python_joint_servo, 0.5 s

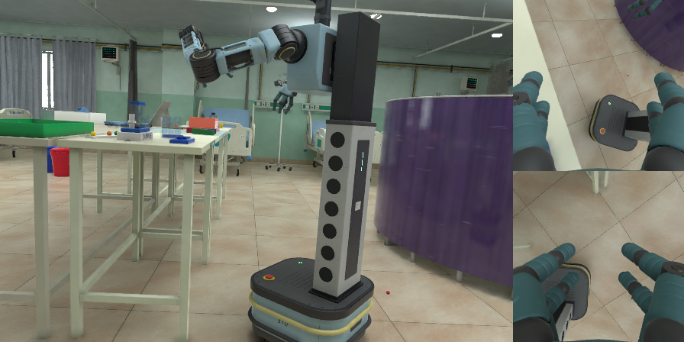R joints 28 74 -26 136 -112 88 -44, 416 -272 949, 34 3 -94, 9 -100 0, 47, tips 19 -32 131, 19 32 131, -19 31 131, -19 -31 131. L joints 53 47 -32 100 -73 88 -110, 480 130 1065, -1 -77 -64, -90 -27 33, 112, tips 19 66 131, 19 -66 131, -19 -66 131, -19 66 131. Torso joints 674. Base. Camera -724 1331 896, 62 -78 -14, -78 -63 6
right.servo_j([0.480, 1.297, -0.445, 2.373, -1.960, 1.534, -0.767])
right.gripper.move(0.047)
right.move_thumb(0.019, -0.032, 0.131)
right.move_index(0.019, 0.032, 0.131)
right.move_middle(-0.019, 0.031, 0.131)
right.move_ring(-0.019, -0.031, 0.131)
left.servo_j([0.921, 0.825, -0.555, 1.749, -1.267, 1.532, -1.926])
left.gripper.move(0.112)
left.move_thumb(0.019, 0.066, 0.131)
left.move_index(0.019, -0.066, 0.131)
left.move_middle(-0.019, -0.066, 0.131)
left.move_ring(-0.019, 0.066, 0.131)
torso.move(0.674)
base.move(0.000, 0.000, 0.000)

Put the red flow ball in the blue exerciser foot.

right.servo_j([0.482, 1.294, -0.447, 2.372, -1.961, 1.537, -0.766])
right.gripper.move(0.048)
right.move_middle(-0.019, 0.032, 0.131)
left.servo_j([0.921, 0.826, -0.554, 1.750, -1.267, 1.531, -1.926])
base.move(-0.052, -0.042, -0.309)
